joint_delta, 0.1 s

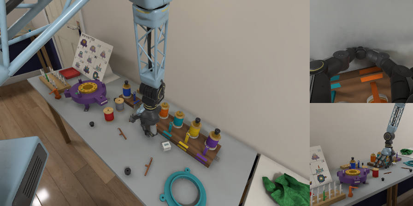R joints 63 48 11 118 -16 14 -61, 400 -441 29, 7 3 -100, 93 35 7, 17, tips 0 -23 175, 30 113 166, 0 18 177, -30 113 166. Torso joints 578. Base. Camera -113 -321 645, 75 -22 -63, -22 -97 8

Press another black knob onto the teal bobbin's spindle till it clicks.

R505484507505502512499485t500507497i500492505m500489495r500492505 B500500500
